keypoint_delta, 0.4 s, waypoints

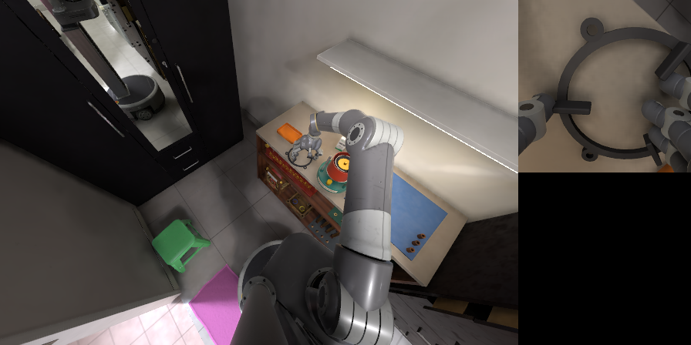R 279 881 599, 0 100 0, -96 0 27, 84, tips 0 -60 176, 30 59 178, 0 47 178, -30 59 178. Base. Camera 906, 0 88 48, 100 0 0

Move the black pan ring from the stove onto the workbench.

R499495499536499491467500510t500484500i500516500m500525500r500516500 B500500500
